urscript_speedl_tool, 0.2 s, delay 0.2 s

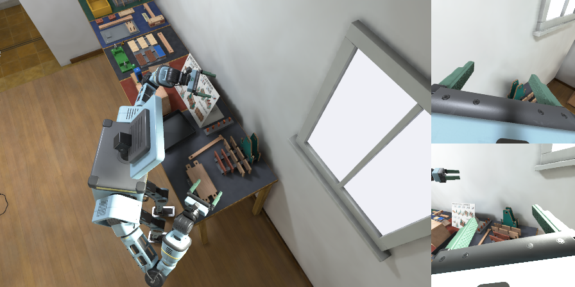R -34 1332 497, 53 7 85, 85 -4 -53, 110. L -25 1243 1039, 97 21 -15, -20 27 -94, 110. Base. Camera 1791, 0 87 48, 100 0 0

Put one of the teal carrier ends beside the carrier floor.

speedl(in_tool([0.000, 0.000, 0.000, 0.00, 0.00, 0.00]), a=5) # right
rq_move(0) # right
speedl(in_tool([-0.244, 0.121, 0.162, -0.82, -0.32, 0.15]), a=5) # left
rq_move(0) # left
set_base([0.000, 0.000, 0.00])
